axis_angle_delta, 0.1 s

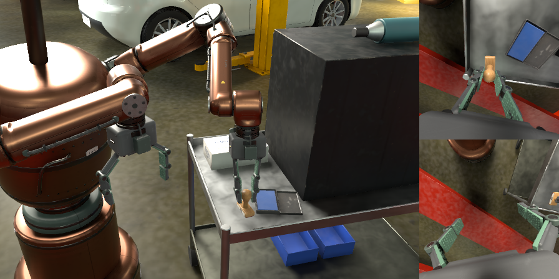R 595 23 224, 0 0 -100, 0 100 0, 138. L 672 321 106, 15 -10 -98, 56 83 0, 28. Camera 1259 -316 775, -66 56 -49, 65 76 0

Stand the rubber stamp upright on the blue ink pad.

right position: 0.0 0.0 0.0
left position: -0.7 4.2 0.8; rotation: 0.00 0.00 -1.00 9.6; gripper: 0.0
